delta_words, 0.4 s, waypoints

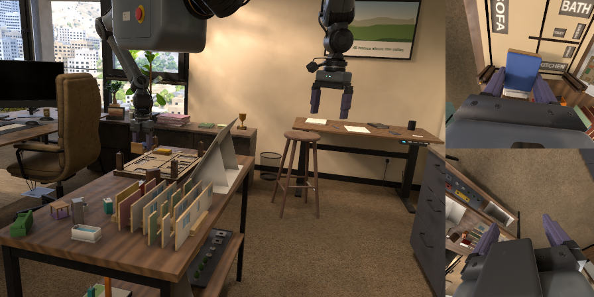R 331 142 1051, 0 100 0, 63 0 -78, 94. L -345 407 1531, 0 100 0, 94 0 -33, 57. Base. Camera 544, 1 25 97, 100 -5 0

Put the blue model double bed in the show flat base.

L right 52 up 6 away 69 ccw 27 close 10 B500500500
